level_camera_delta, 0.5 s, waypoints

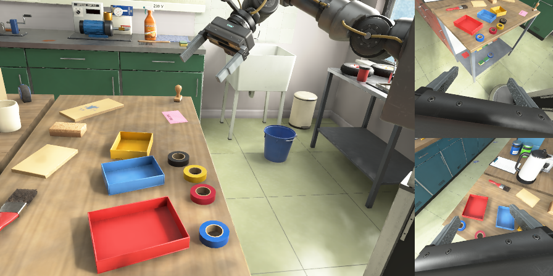R 1 179 725, -61 63 -47, -70 -16 69, 110. L 414 282 340, -62 64 46, 65 8 76, 110. Camera 535, 3 45 89, 100 -7 0

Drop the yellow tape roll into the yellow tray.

R483616567489542464500 L500500500
